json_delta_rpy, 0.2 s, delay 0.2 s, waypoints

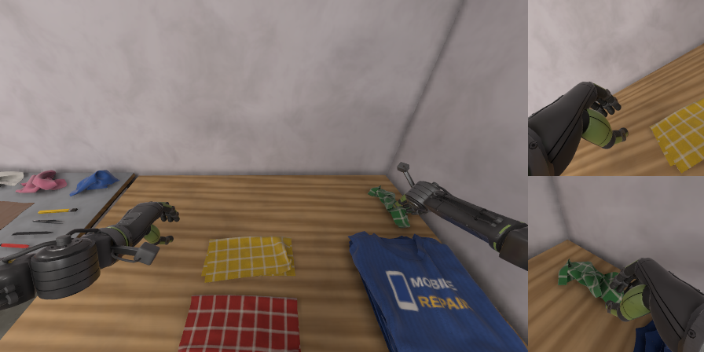R 660 -513 873, 47 12 -87, 27 -96 2, 22, tips 15 28 125, 21 65 126, 4 66 125, -13 66 122, -28 68 110. L 442 233 1002, 42 -17 -89, -91 0 -42, 34, tips 15 -22 124, 21 -71 126, 4 -71 125, -13 -72 122, -28 -74 109. Base. Head 0 36. Camera 110 0 1405, 81 0 -59, 0 -100 0

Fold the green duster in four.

{"right": {"position": {"x": 3.0, "y": -1.1, "z": -2.9}, "rotation": {"roll": 6.9, "pitch": -2.5, "yaw": -13.2}, "grip": 0.24, "thumb": {"thumb_x": 0.2, "thumb_y": 0.0, "thumb_z": 0.0}, "index": {"index_x": 0.0, "index_y": -0.1, "index_z": 0.0}, "middle": {"middle_x": -0.9, "middle_y": 0.1, "middle_z": 0.0}, "ring": {"ring_x": -0.2, "ring_y": -1.2, "ring_z": 0.0}, "little": {"little_x": 0.1, "little_y": 0.1, "little_z": 0.0}}, "left": {"position": {"x": -0.5, "y": 0.4, "z": 0.3}, "rotation": {"roll": 0.6, "pitch": 0.0, "yaw": 0.5}, "grip": 0.35, "thumb": {"thumb_x": 0.1, "thumb_y": 0.3, "thumb_z": 0.3}, "index": {"index_x": -0.5, "index_y": -0.7, "index_z": -0.3}, "middle": {"middle_x": 0.0, "middle_y": -0.6, "middle_z": 0.1}, "ring": {"ring_x": 0.3, "ring_y": 0.4, "ring_z": -0.6}, "little": {"little_x": 0.1, "little_y": -0.1, "little_z": 0.0}}, "base": {"forward": -0.8, "left": 0.3, "turn_left": 0.0}, "head": {"pan": 0.0, "tilt": 0.1}}
